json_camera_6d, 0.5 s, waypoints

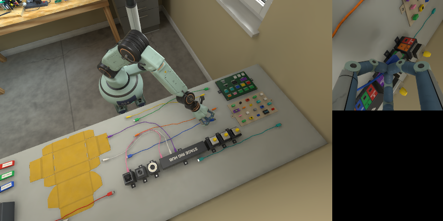R 261 60 974, 64 51 58, 45 36 -82, 1, tips 0 -9 133, 6 3 130, -7 6 133. Base. Camera 1019, -4 -44 -90
{"arm": {"position": [0.261, 0.060, 0.974], "rotation": [0.618, -0.786, 0.001, 0.454, 0.356, -0.817], "gripper": 0.001, "thumb": [0.000, -0.009, 0.133], "index": [0.006, 0.003, 0.130], "middle": [-0.007, 0.006, 0.133]}, "base": [0.000, 0.000, 0.000]}

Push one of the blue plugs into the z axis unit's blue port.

{"arm": {"position": [0.325, 0.016, 0.929], "rotation": [0.718, -0.696, -0.001, 0.356, 0.369, -0.858], "gripper": 0.000, "thumb": [0.000, 0.001, 0.126], "index": [-0.003, -0.002, 0.123], "middle": [0.006, -0.003, 0.122]}, "base": [0.000, 0.000, 0.000]}
